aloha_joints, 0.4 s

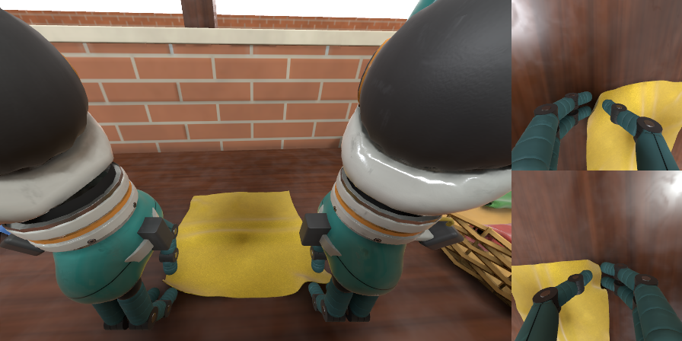R joints 117 33 -127 129 -121 46 129, 332 -88 27, 21 0 -98, -98 0 -21, 11, tips 0 -15 145, 12 13 146, -12 13 146. L joints 72 51 -83 133 54 -84 -80, 327 119 28, 22 0 -98, 98 0 22, 14, tips 0 17 146, 12 -15 146, -12 -15 146. Torso joints 479. Base. Head 0 29. Camera 199 0 260, 88 0 -48, 0 -100 0
[1.262, 0.895, -1.445, 2.322, 0.937, -1.469, -1.392, 0.11, 0.000, 0.017, 0.146, 0.012, -0.015, 0.146, -0.012, -0.015, 0.146, 2.039, 0.581, -2.222, 2.243, -2.106, 0.800, 2.250, 0.09, 0.000, -0.015, 0.145, 0.012, 0.013, 0.146, -0.012, 0.013, 0.146, 0.479, 0.000, 0.000, 0.000, -0.001, 0.500]

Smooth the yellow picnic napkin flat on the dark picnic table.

[1.263, 0.919, -1.433, 2.316, 1.002, -1.449, -1.426, 0.23, 0.000, 0.024, 0.146, 0.012, -0.023, 0.147, -0.012, -0.024, 0.146, 2.048, 0.602, -2.234, 2.244, -2.051, 0.760, 2.193, 0.23, 0.000, -0.025, 0.145, 0.012, 0.023, 0.146, -0.012, 0.023, 0.146, 0.479, 0.000, 0.000, 0.000, -0.001, 0.500]
